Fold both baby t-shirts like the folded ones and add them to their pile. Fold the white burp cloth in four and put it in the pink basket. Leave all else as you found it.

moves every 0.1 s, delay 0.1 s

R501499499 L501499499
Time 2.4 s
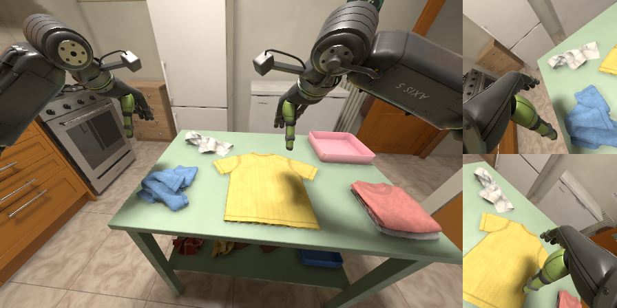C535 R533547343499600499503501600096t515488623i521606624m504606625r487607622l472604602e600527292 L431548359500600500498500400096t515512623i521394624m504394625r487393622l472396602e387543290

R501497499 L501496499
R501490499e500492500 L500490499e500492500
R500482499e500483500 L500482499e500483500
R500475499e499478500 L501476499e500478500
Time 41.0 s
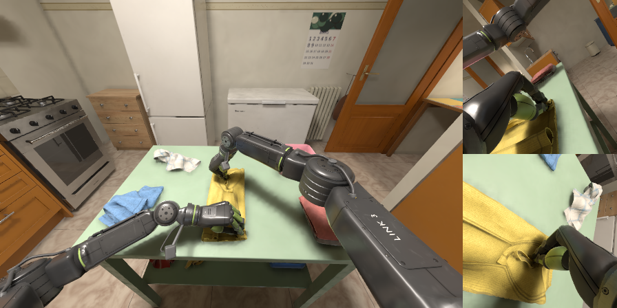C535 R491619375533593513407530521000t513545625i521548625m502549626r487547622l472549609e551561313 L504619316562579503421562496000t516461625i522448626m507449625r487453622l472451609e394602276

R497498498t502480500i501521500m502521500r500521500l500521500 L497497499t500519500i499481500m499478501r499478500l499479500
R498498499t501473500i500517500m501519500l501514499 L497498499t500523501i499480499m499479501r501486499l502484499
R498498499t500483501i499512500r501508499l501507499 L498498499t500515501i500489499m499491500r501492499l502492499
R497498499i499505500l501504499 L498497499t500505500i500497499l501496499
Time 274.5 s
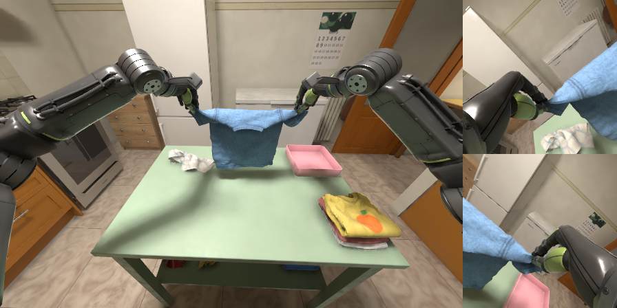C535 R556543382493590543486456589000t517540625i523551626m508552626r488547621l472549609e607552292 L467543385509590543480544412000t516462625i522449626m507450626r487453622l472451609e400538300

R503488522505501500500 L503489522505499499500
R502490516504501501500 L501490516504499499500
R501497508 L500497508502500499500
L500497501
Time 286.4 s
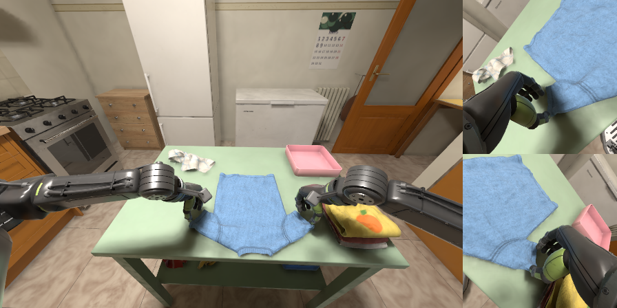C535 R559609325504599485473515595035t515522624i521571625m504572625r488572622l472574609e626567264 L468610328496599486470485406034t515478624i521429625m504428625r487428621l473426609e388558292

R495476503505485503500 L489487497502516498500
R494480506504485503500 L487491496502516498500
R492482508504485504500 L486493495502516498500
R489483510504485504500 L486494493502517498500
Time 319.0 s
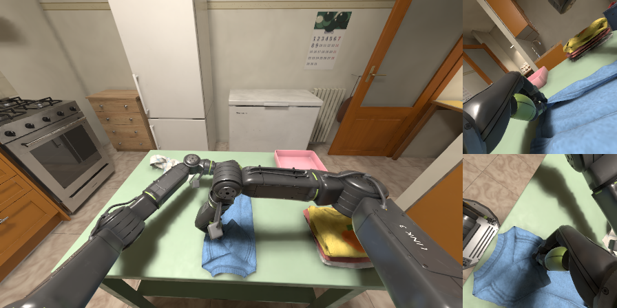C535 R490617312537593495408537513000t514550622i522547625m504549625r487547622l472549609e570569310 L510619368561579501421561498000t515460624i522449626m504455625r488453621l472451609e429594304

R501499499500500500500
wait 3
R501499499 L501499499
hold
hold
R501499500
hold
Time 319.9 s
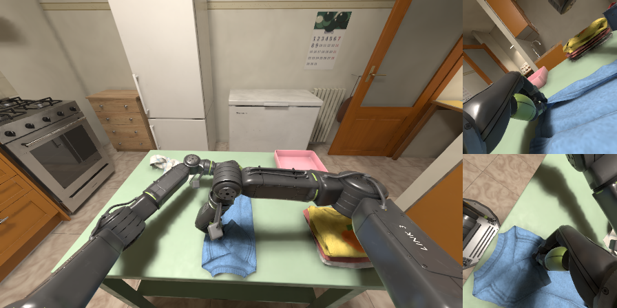C535 R490617312537593495408537513000t514550622i522547625m504549625r487547622l472549609e570569310 L510619368561579501421561498000t515460624i522449626m504455625r488453621l472451609e429595304

hold
hold
R498500497 L500498499
R495500496 L499497499
R494499495 L498496499
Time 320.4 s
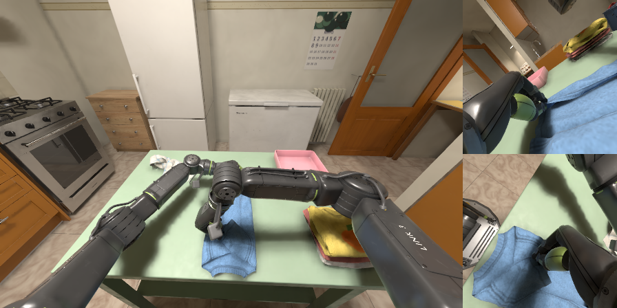C535 R489618311537593495408537513000t514550622i522547625m504549625r487547622l472549609e570569310 L510619368561579501421561498000t515460624i522449626m504455625r488453621l472451609e429595304

R494499496 L497496499
R496499497
hold
hold
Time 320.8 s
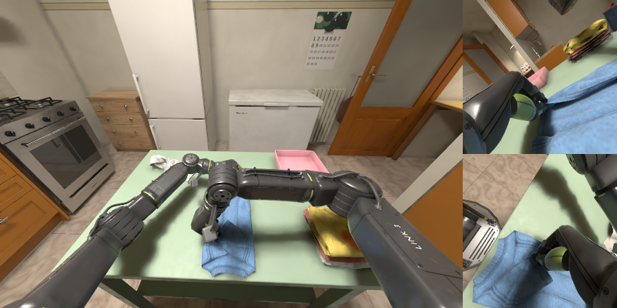C535 R487618310537593495408537513000t514550622i522547625m504549625r487547622l472549609e568569311 L509618368561579501421561498000t515460624i522449626m504455625r488453621l472451609e428594304

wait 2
R499498499t505528483i497482491m501490495r500502500l500502500 L500497499t505466482i497521490m501507495r499498501l500498501
R497498499t503507494i499499498m500503498r500508500l498509501 L499496499t502485493i499503498m501494499r499491501l498491502
R496498499t501481502i500516501m501515500r499517500l499520501 L498496499t500509500i499486500m500479501r499481501l499481501
R496498499t501471503i500521501m500521501r498521500l500521500 L498496499t500519501i499481500m500479501r499480500l500479500
R496497500t501466504i499519501m501521502r500516500 L499495499t500523502i499481499m502480500r501488499
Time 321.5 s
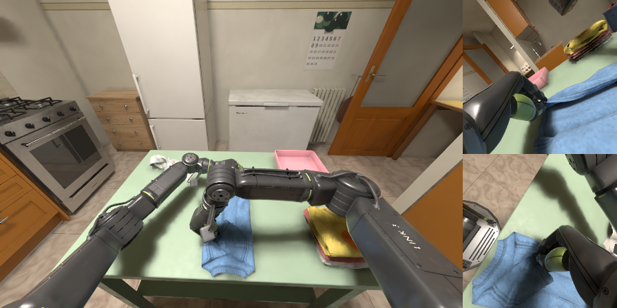C535 R486617310537593495408537513000t514551620i522551625m503551623r487554622l471558610e566569311 L509617368561579501421561498000t515458623i521445626m503447625r487444622l470442611e428594304

R496497500t500478502i499512500m501514501r501510500l501508499 L499495499t500514501i500489499m501490500r501492499l502493499e497495502
R497497499t500494500m501505500l501503500 L498496499t500504500i500497499l501497499
R497497499t500502500m500501500 L498497499
R497497499m500499500 L499496499
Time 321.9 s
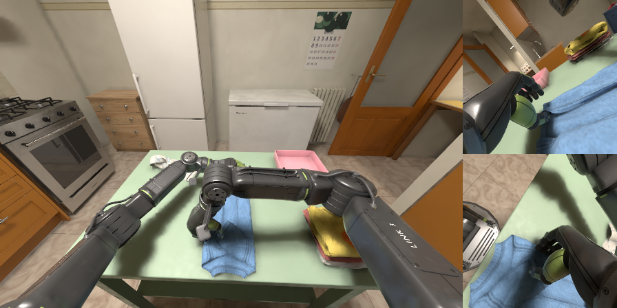C535 R484617310537593495408537513038t515519624i521571625m504573625r487571622l472573609e565569311 L508616368561579501421561498035t515479624i521428625m504428625r488430621l472427609e426593304

R497497499 L499495499
R497497499 L498495499
R496496499 L498496499
R497496500 L498496499
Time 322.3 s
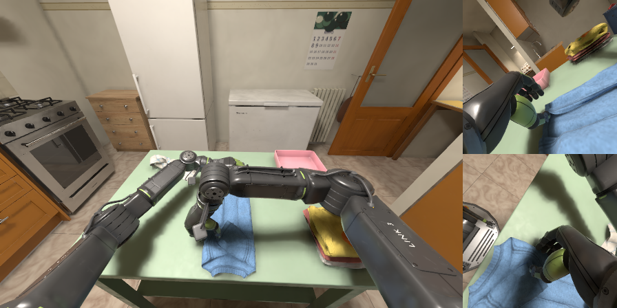C535 R483616310537593495408537513035t515522624i521571625m504572625r488572622l472574610e563568311 L507614368561579501421561498034t515478624i521429625m504428625r488429621l472426609e425592304

R497497500 L499496499
R497497499 L499496499
R498496499 L498497499
R499497499
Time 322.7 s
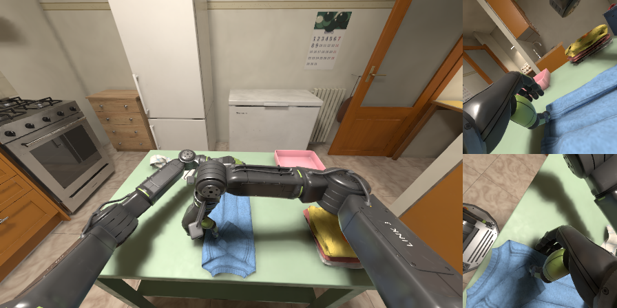C535 R481615311537593495408537513035t515522624i521571625m504572625r488572622l472574610e561568312 L506613368561579501421561498034t515478624i521429625m504428625r488429621l472426609e425592304

hold
hold
hold
hold
R502490499500500502500 L497490499501499502500
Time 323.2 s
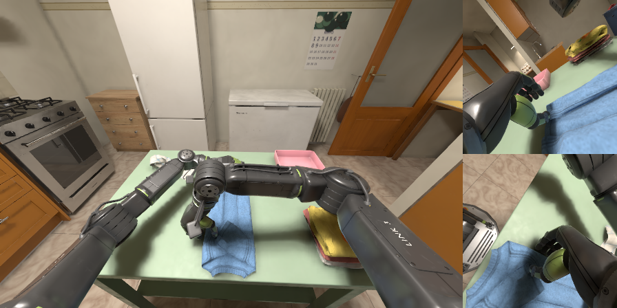C535 R481614311537593495408537513035t515522624i521571625m504572625r488572622l472574610e561567312 L506613368561579501421561498034t515478624i521429625m504428625r488429621l472426609e424592304

R505480499501501505500 L492480499501498505500
R509471500502502508500 L485470498500497509500
R513468501502504510500 L478466497499496512500
R519474503502507509500 L469471494499492511500
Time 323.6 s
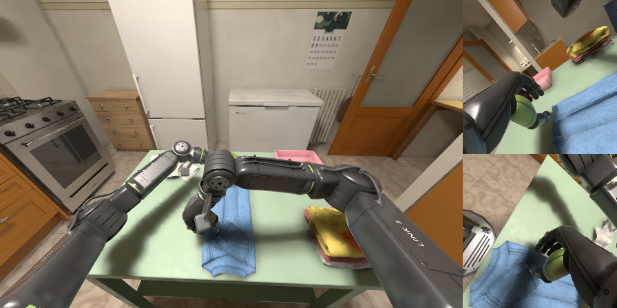C535 R483605311529596496406529516035t515522624i521571625m504572625r488572622l472574610e566565311 L500604368554584503416554495034t515478624i521429625m504428625r488429621l472426609e419587304

R524483504502509507500 L462480491498489509500e460482487
R526489505501509505500 L459488486498489507500e459486482
R527491505501509504500 L459489484498491507500e461486479
R529493506501508503500e533498487 L460492481498491506500e464487478
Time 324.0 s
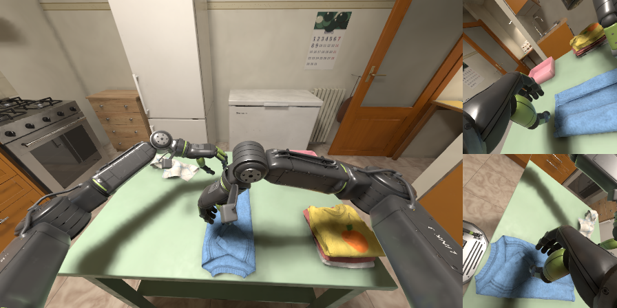C535 R492599313518598495406519528035t515522624i521571625m504572625r488572622l472574610e579564308 L484597364541591508411542481034t515478624i521429625m504428625r488429621l472426609e403579300

R531494506502508503500 L461492480498491506500
R533494507502508504500 L462493476498491507500
R534495506501509504500 L465494474498490507500
R534496506502510505500 L473495472498488508500
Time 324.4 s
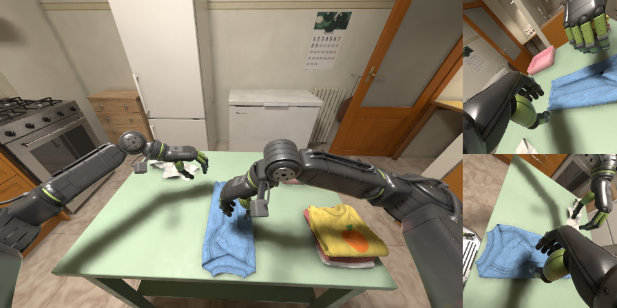C535 R505596316512599496409513540035t515522624i521571625m504572625r488572622l472574610e594564302 L466594355531595510411533468034t515478624i521429625m504428625r488429621l472426609e387574288

R533498506502512505500 L482497470497487509500
R529499506502513503500 L493499471495487509500
R523501505501513502500 L500501473494486507500
R519503504502514502500 L504505473494485507500
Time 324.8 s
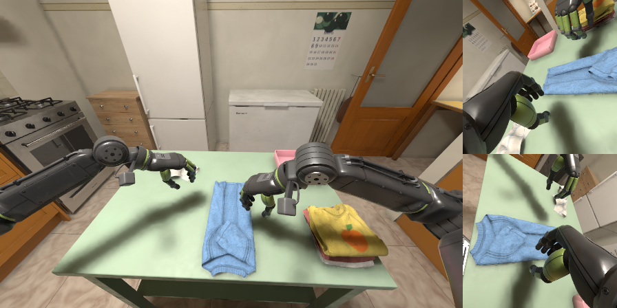C535 R518596320505600497417506556035t515522624i521571625m504572625r488572622l472574610e607566292 L459594343517598510416520450034t515478624i521429625m504428625r488429621l472426609e377568278

R518504503502514502500 L507507472494485507500
R516506502502514502500 L510510471494485507500
R514507502502513502500 L512511471495486507500
R510507501501511501500 L511510476496488506500
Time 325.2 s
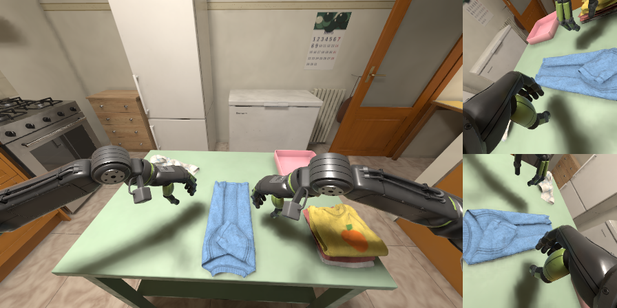C535 R525598321502600499431502572034t515522624i521571625m504572625r488572622l472574610e613567286 L462598331505600504428507431034t515478624i521429625m504428625r488429621l472426609e376565276

R507505500501508501500 L510507482497491504500
R503502500 L506504490
R501500499500501500500 L502500496499499500500
hold
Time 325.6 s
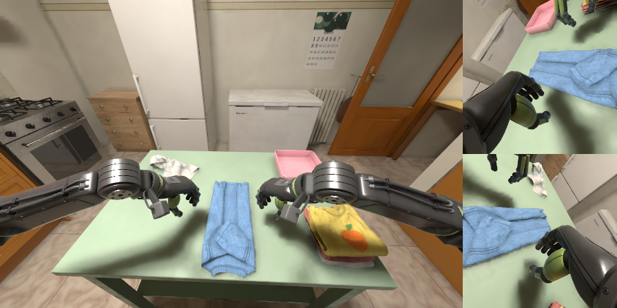C535 R527600322500600500438500579034t515522624i521571625m504572625r488572622l472574610e615568283 L465601325500600501436501424034t515478624i521429625m504428625r488429621l472426609e378566280

L500499499
Le499495500 B499500500
R500499499 B490501500
B476503499
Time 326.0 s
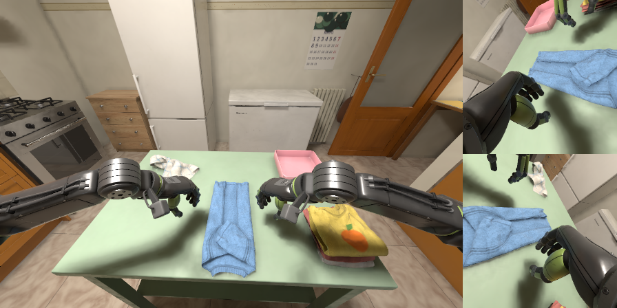C535 R527600322500600500438501579034t515522624i521571625m504572625r488572622l472574610e615568283 L465601325500600501436500423034t515478624i521429625m504428625r488429621l472426609e378565280

B461506499
B454507499
B457506499
B469504499
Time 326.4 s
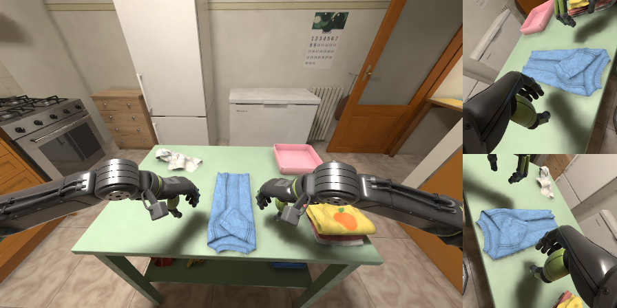C535 R527600321500600500438500578034t515522624i521571625m504572625r488572622l472574610e616568286 L465600324500600501436501424034t515478624i521429625m504428625r488429621l472426609e378565282

B486502500
hold
hold
hold
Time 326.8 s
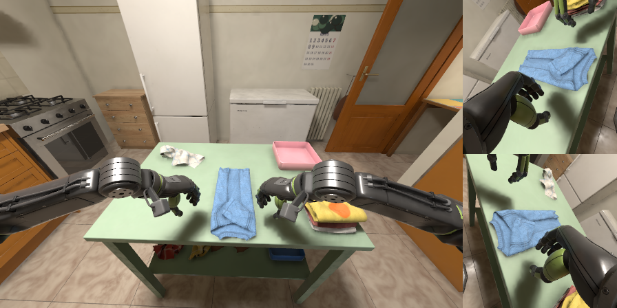C535 R527600323501600500438501579034t515522624i521571625m504572625r488572622l472574610e615568283 L465601326500600501436501424034t515478624i521429625m504428625r488429621l472426609e378565280

hold
hold
hold
hold
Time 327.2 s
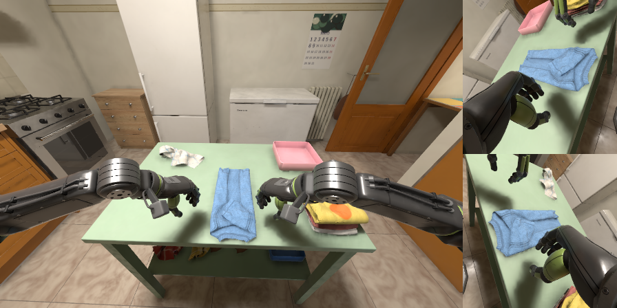C535 R527600322500600500438500579034t515522624i521571625m504572625r488572622l472574610e615568283 L465600325500600501436501424034t515478624i521429625m504428625r488429621l472426609e378565280

R500500501
hold
L501499499
R497499497 L506499496
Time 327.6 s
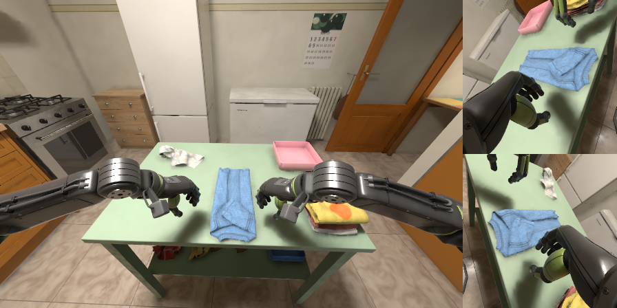C535 R527600322500600500438501579034t515522624i521571625m504572625r488572622l472574610e615568283 L465601325500600501436501424034t515478624i521429625m504428625r488429621l472426609e378565280

R494501495500501500500 L513501494500499500500
R490504493500503500500 L521504491500498500500
R487508491500504500500 L527508489500498500500
R484513490500504501500 L529513489500498500500
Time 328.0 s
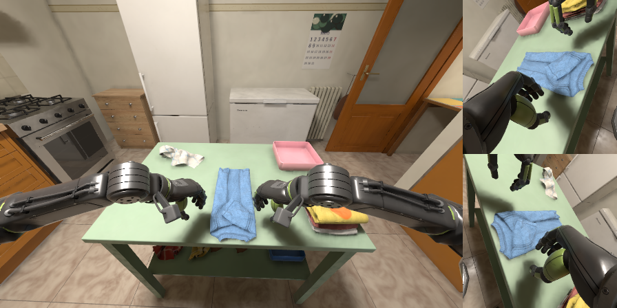C535 R524602320500600500440501580034t515522624i521571625m504572625r488572622l472574610e613569285 L471602322500600501437501422034t515478624i521429625m504428625r488429621l472426609e382566284

R485518491501504501500 L527517490500497500500
R486523493501503500500 L522522492
R488526495500502500500 L517526494500498500500
R492524497 L510524497
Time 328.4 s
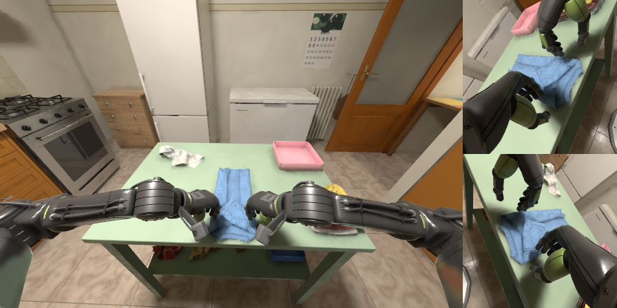C535 R518611317500600500444500583034t515522624i521571625m504572625r488572622l472574610e608575289 L482611319500600500439500420034t515478624i521429625m504428625r488429621l472426609e390573293

R495518498 L504518499
R498510499 L501510499
hold
hold
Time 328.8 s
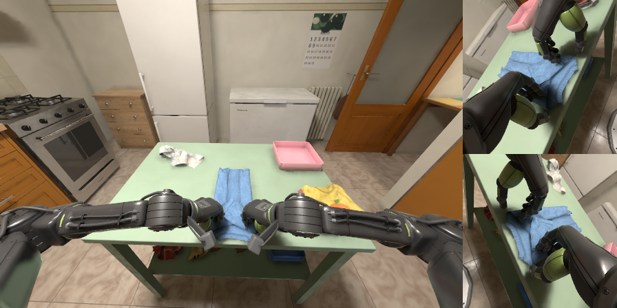C535 R516618316500600500445500583034t515522624i521571625m504572625r488572622l472574610e606580289 L484618318500600500440500420034t515478624i521429625m504428625r488429621l472426609e393578293

hold
R500501499 L500500499
R501504498 L500504499
R502508498500501500500 L500508499
R502509498 L500508499
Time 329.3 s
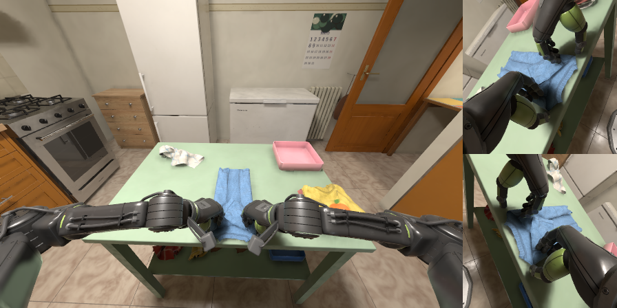C535 R516619316500600500445500583034t515522624i521571625m504572625r488572622l472574610e606581288 L484618318500600500440500420034t515478624i521429625m504428625r488429621l472426609e393579293

R502507498 L500507500
R501505499 L500505499
R500504499 L500503499
R500503499 L500502499
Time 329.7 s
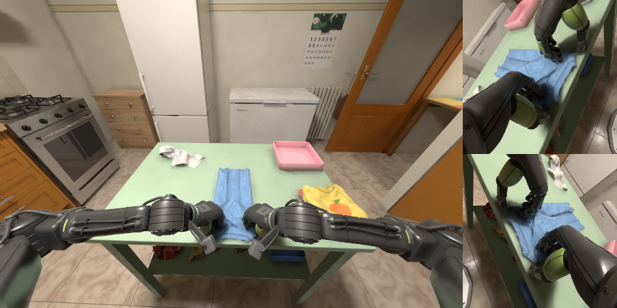C535 R517622316500600500446500584035t515522624i521571625m504572625r488572622l472574610e607583287 L484622319500600500440500420034t515478624i521429625m504429625r488429621l472426609e393580292

R500503499 Li500500501
L500502499m500500501
hold
L500502499499501501500
Li501499500
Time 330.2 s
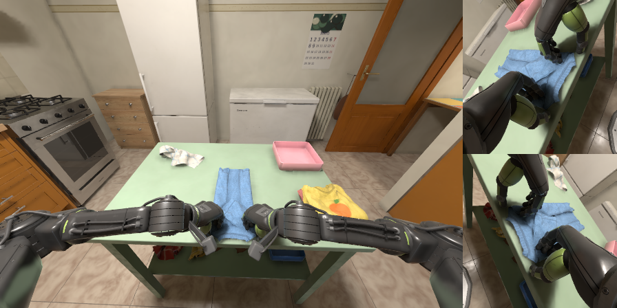C535 R517623316500600501446499584034t515522624i521571625m504571625r488572622l472574610e607583287 L484622319501600501440501420033t515478624i521430625m504429625r488429621l472426609e393581292

hold
Li501498500
hold
Ri500501501 Lm500499501
hold
Ri500502501 Lm500498501
Rt500505500i500495500m500496501r500494500l500496500 Lt500495500i500504500m500505500r500505500l500505500
R501503499i500494500m500496500
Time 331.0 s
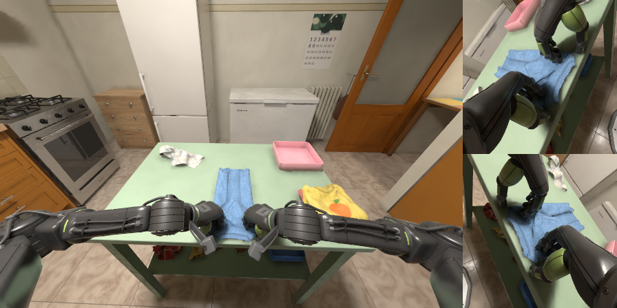C535 R517623316499600501446499584034t515522624i521571626m504571625r488572622l472573610e607583287 L484622319500600501440501420034t515478624i521429625m504429625r488429621l472426609e393580292

Rt500505500i500493500m500495500r500494500l500496500 Lt500495500i500504500m500505500l500505500
R501503498t500504500i500493500m500495500r500494500l500495500 Lt500496500i500504500m500505500r500505500l500505500
Rt500504500i500493499m500495500r500494500l500495500 Lt500496500i500504500m500505500l500505500
Rt500504500i500492499m500495500r500494500l500494500 L499503498t500496500i500504500r500505500l500505500
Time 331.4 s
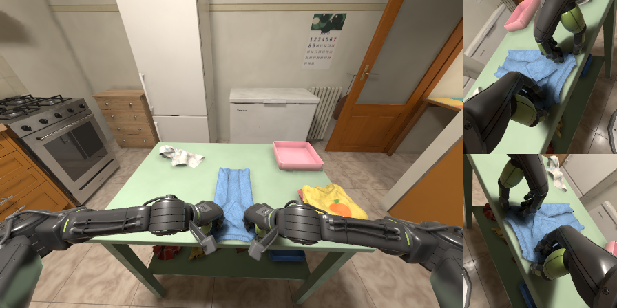C535 R517622317499600501446499584022t515528624i521565626m504565625r488564622l472568610e607583287 L484622319500600501440501420022t515472624i521434625m504435625r488435621l472433609e393580292

R501503498t500504500i500492499m500495500r500494499l500494500 Lt500496500i500504500m500505500r500505500l501505500
Rt500504500m500495500r500494499l500494500 Lt500496500i500504500r500505500l500505500
Rt499504500i500494500m500495500r500494500l500494500 Lt500496500i500504500m500504500r500505500l500505500
Rt499504500i500494500m500495500r500495500l500494500 L499502499t500496500i500505500m500505500r500505500l500505500
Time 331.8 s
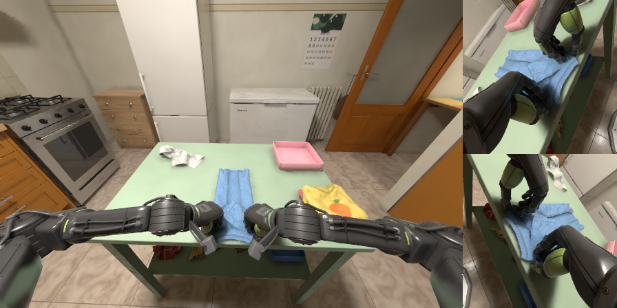C535 R516622317499600501446499584011t516533624i521558626m504560625r488556621l472560610e607583287 L484622319500600501439501420013t516467624i521438625m504439625r488441621l472440609e393581292

Rt500505500m500495500r500495500l500494500 Lt499496500i500505500r500505500l500505500
Rt500505500i500499499m500495500r500495500l501494499 Lt499495500i500505500m500505500r500505500l500505500
Rt500505500m500495500r500495500l501494499 L498503498t499495500i500506500m500505500r500505500l500505500
R501502498t500505500m500494500r500496500l500495500 Lt500495500i500506500m500505500r500505500l501505500
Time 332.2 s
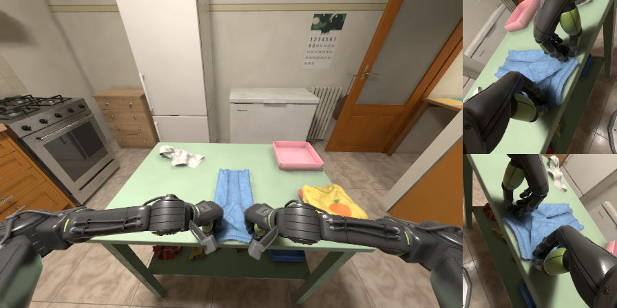C535 R516622317499600501446499584003t515538625i522556626m504555626r487550622l472553609e607583287 L484622319500600501439501420005t515463625i521443626m504443625r487447622l472446609e393580292

R501502498t500506500m500496500l500497500 Lt500495500i500507499m500505500r500505500l501505500
R501503498t500507499m500499499 L499503498t500494500i499508499m500506500
Rm500497499l500501500 Lt499494499i499507498
R501503498t501517493i499491497m501493497l500501500 Lt499494499i500504499m500501499
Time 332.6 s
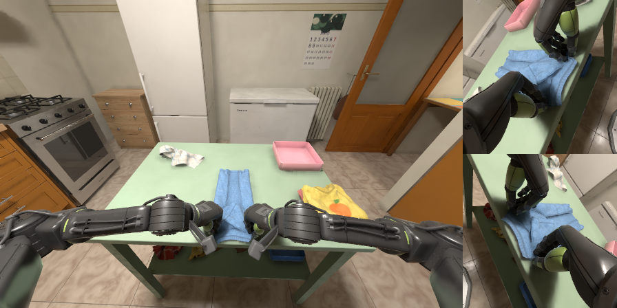C535 R517622316500600501446499584002t515539626i522557626m504554626r487547622l472549609e607583287 L484622319500600501439501420000t516459626i521449626m504448626r487452622l473451609e393580292

Rt503532484i498483493m501488495 Lt501483493i499508497m500505497
Rt506543474i498477489m501485492 L499502499t503468484i498515493m501509495
L499502499t506457474i497523488m501513494
Lt507461476
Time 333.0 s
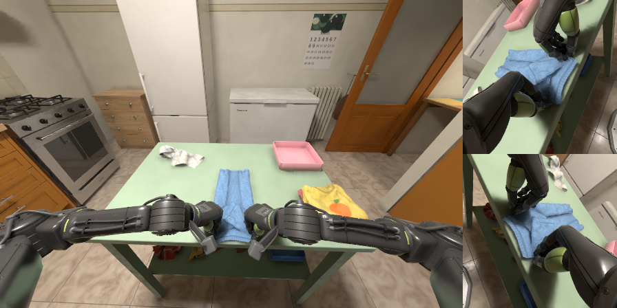C535 R517622316500600501446499584000t515542624i520556625m501552625r487547622l472550609e607583287 L484622319500600500440500420000t514453623i523450626m504451624r487453622l473451609e393580292

Rt505540476r500501500 Li495521489
L499502499t507471481i496521489m503509495
Ri498478489
Rm504487494l500499500
